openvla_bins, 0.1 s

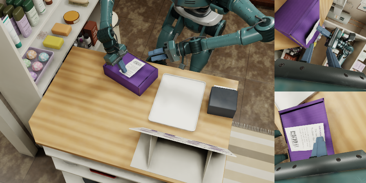R -65 -105 1480, 38 71 59, -62 67 -41, 0. L 72 -168 1441, -94 19 29, -34 -41 -84, 39. Base. Camera 2051, -4 -58 -82

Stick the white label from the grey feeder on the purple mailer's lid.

129 123 124 126 126 129 35 140 130 119 128 128 128 98 128 128 128
